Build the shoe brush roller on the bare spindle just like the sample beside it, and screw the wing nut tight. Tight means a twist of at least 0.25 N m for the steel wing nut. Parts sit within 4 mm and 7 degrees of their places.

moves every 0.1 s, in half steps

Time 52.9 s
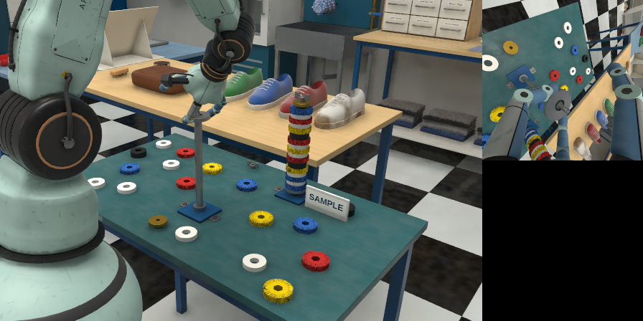C524 R473583512459576551519453586086t500483648i571541647m454527647e457470440

R501546498
R501564498
R501582498
R498592499
R498598499
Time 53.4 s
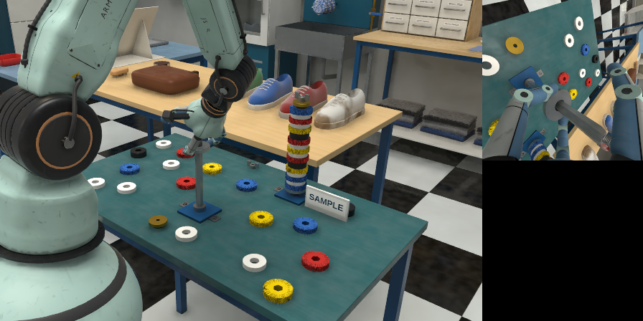C524 R473604512459576551519453586086t500483648i571541647m454527647e467477450

R501598498
R501598498
R501598498
R499596497
R499590497
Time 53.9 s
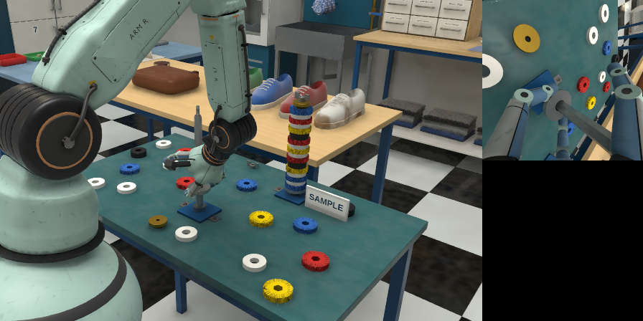C524 R473631511459576551519452586086t500484648i571541647m453528648e483496465

R497568497
R497544497
R497518497
R497504497
hold
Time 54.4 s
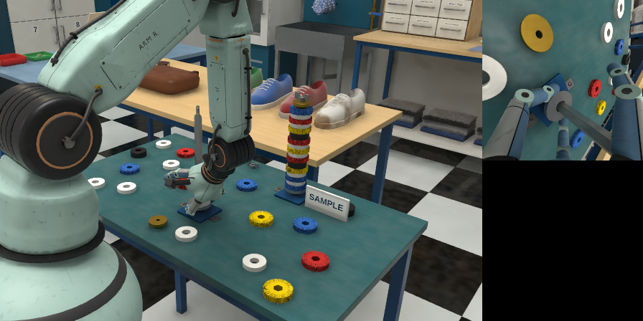C524 R473639511460576551519452586085t500486647i571541647m453529648e488505470

hold
Rt500497500m491505500
Rt500496500m487507499
Rt500494500m484509497
Rt500498500m489506498
Rt500502500m498500500
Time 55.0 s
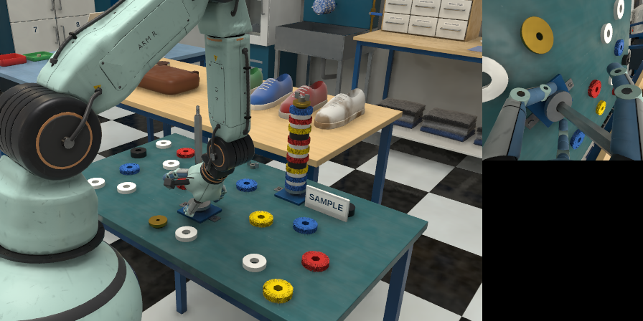C524 R472639511460576551519452586100t500481647i571541647m438538646e488505470

Rm503497501
Rt500503500m505496501
hold
hold
hold
R504490491
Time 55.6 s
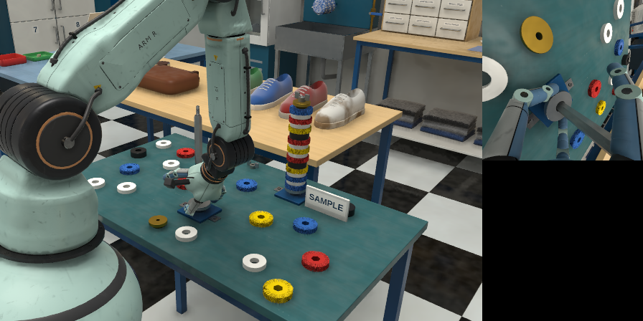C524 R472639511460576551519452586094t500484647i571541647m442534647e488505470

R505478476
R505460452500498500500
R497450434
R476460436499496502500
R453476452499494502500
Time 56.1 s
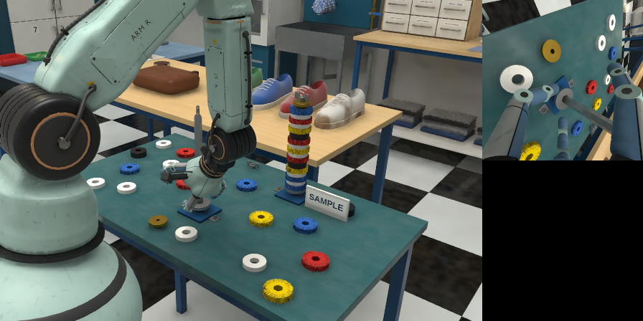C524 R473630500460576551518452586094t500484647i571541647m442534647e486495460

R428498486501492503500
R411516517501490503500
R408522544499492502500
R414520562500494500500
R422514574
